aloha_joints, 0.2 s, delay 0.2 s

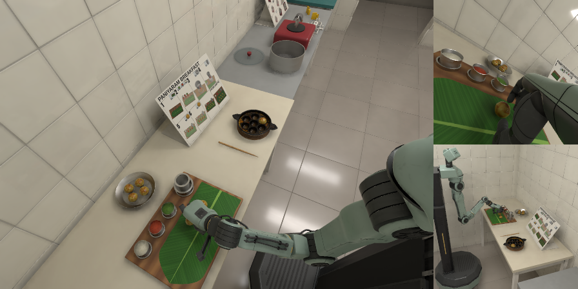R joints -25 0 123 -31 -83 36, 561 119 45, 21 -5 -98, 93 -31 22, 26, tips 22 25 128, 22 88 130, 8 53 89, -13 48 79. Torso joints 580. Base. Camera 305 324 950, 31 -51 -80, -88 -46 -4
[-0.445, 0.002, 2.143, -0.544, -1.452, 0.635, 0.23, 0.022, 0.025, 0.128, 0.022, 0.088, 0.130, 0.008, 0.053, 0.089, -0.013, 0.048, 0.079, 0.580, 0.000, 0.000, 0.000]

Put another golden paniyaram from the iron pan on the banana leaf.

[-0.388, 0.098, 2.148, -0.396, -1.698, 0.549, 0.23, 0.022, 0.025, 0.128, 0.022, 0.088, 0.130, 0.008, 0.053, 0.089, -0.013, 0.048, 0.079, 0.580, 0.000, 0.000, 0.000]
